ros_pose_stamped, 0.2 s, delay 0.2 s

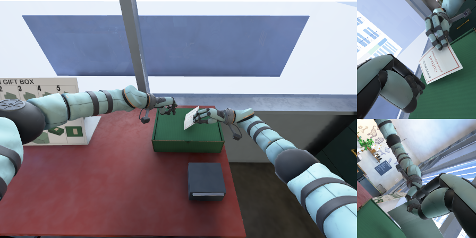R 582 -72 946, 5 86 -51, -6 51 86, 0, tips 13 36 104, 16 44 104, 3 44 104. L 629 22 947, 18 -34 -93, -45 81 -38, 0, tips 18 -37 68, 15 -40 105, 5 -37 62. Base. Head 0 39. Camera 130 0 1404, 71 0 -70, 0 -100 0
right_pose: {position: {x: 0.5822, y: -0.0718, z: 0.9463}, orientation: {x: -0.013, y: 0.869, z: 0.493, w: 0.037}}
right_gripper: {position: 0.0000}
right_thumb: {thumb_x: 0.0127, thumb_y: 0.0361, thumb_z: 0.1036}
right_index: {index_x: 0.0164, index_y: 0.0441, index_z: 0.1044}
right_middle: {middle_x: 0.0034, middle_y: 0.0439, middle_z: 0.1045}
left_pose: {position: {x: 0.6290, y: 0.0217, z: 0.9469}, orientation: {x: -0.243, y: 0.950, z: -0.188, w: 0.044}}
left_gripper: {position: 0.0000}
left_thumb: {thumb_x: 0.0178, thumb_y: -0.0374, thumb_z: 0.0676}
left_index: {index_x: 0.0145, index_y: -0.0404, index_z: 0.1047}
left_middle: {middle_x: 0.0049, middle_y: -0.0368, middle_z: 0.0622}
base: {forward: 0.0000, left: 0.0000, turn_left: 0.000}
head: {pan: -0.001, tilt: 0.681}

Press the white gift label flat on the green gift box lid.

right_pose: {position: {x: 0.5656, y: -0.0728, z: 0.9655}, orientation: {x: -0.008, y: 0.867, z: 0.497, w: 0.040}}
right_gripper: {position: 0.0003}
right_thumb: {thumb_x: 0.0142, thumb_y: 0.0500, thumb_z: 0.0977}
right_index: {index_x: 0.0167, index_y: 0.0334, index_z: 0.1000}
right_middle: {middle_x: 0.0042, middle_y: 0.0382, middle_z: 0.1013}
left_pose: {position: {x: 0.6290, y: 0.0218, z: 0.9470}, orientation: {x: -0.244, y: 0.950, z: -0.188, w: 0.044}}
left_thumb: {thumb_x: 0.0185, thumb_y: -0.0380, thumb_z: 0.0679}
left_index: {index_x: 0.0148, index_y: -0.0405, index_z: 0.1045}
left_middle: {middle_x: 0.0048, middle_y: -0.0362, middle_z: 0.0627}
base: {forward: -0.0001, left: 0.0001, turn_left: 0.000}
head: {pan: 0.000, tilt: 0.680}
